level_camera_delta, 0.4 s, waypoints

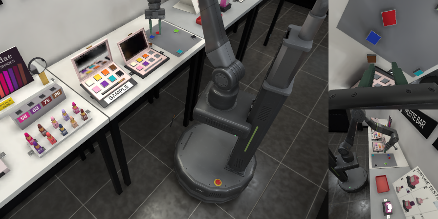R -40 776 1229, 3 94 -33, 99 0 10, 38. Camera 1708, 1 77 64, 100 -1 0

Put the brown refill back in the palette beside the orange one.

R470524494494515500500
